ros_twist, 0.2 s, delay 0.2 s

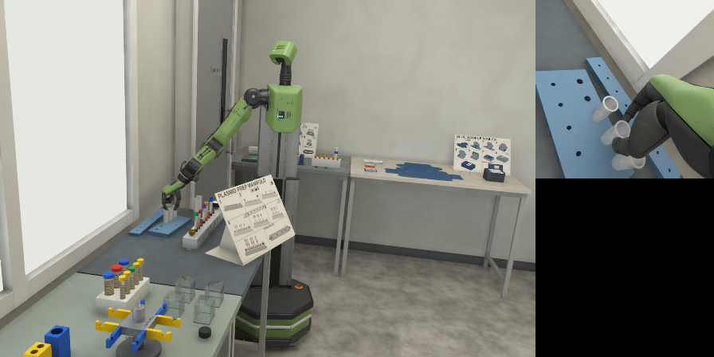R 480 -544 81, -3 -1 -100, 27 -96 0, 12, tips 15 28 124, 15 67 125, 6 43 74, -10 40 66. Base. Camera 2620 -275 803, -96 8 -25, 7 100 6

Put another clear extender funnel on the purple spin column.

twist: {linear: {x: 0.000, y: 0.000, z: 0.000}, angular: {x: 0.00, y: 0.00, z: 0.00}}
gripper: {position: 0.000}
thumb: {thumb_x: 0.005, thumb_y: 0.036, thumb_z: -0.011}
index: {index_x: 0.008, index_y: -0.038, index_z: -0.013}
middle: {middle_x: 0.000, middle_y: 0.000, middle_z: -0.008}
ring: {ring_x: 0.000, ring_y: -0.004, ring_z: -0.009}
cmd_vel: {linear: {x: 0.000, y: 0.000}, angular: {z: 0.00}}
